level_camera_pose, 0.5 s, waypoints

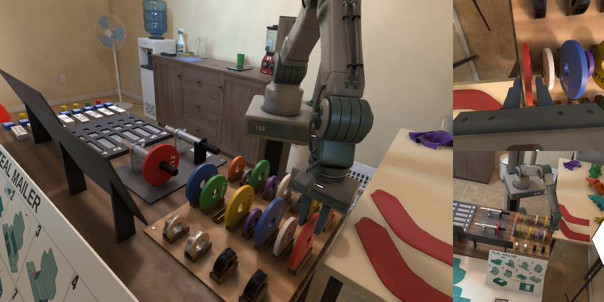R 195 356 385, 0 100 1, -77 0 64, 24. Base. Camera 471, 3 47 88, 100 -7 0
R549589346500600501423500564024 B500500500

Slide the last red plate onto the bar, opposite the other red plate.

R549589346501600501423500564000
